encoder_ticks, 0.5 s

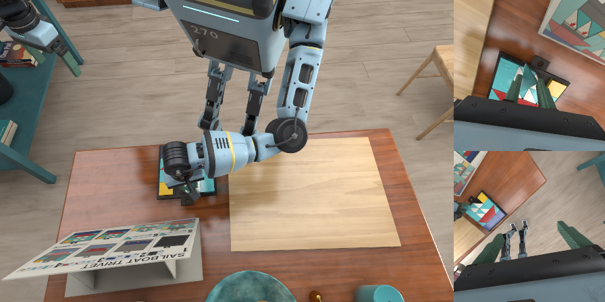R joints 137 53 -88 101 109 -107 51, 461 -294 408, 0 0 -100, 0 -100 0, 110. L joints 80 14 -63 79 55 -100 94, 535 75 80, 0 1 -100, 64 -77 -1, 30. Torso joints 440. Camera 748 328 918, -40 -20 -89, -41 91 -2
3603,2657,1043,3202,3284,828,2628,110,2958,2209,1329,2948,2670,915,3119,30,440

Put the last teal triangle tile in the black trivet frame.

3604,2657,1043,3202,3285,828,2628,110,2962,2119,1341,2839,2625,935,3337,26,439
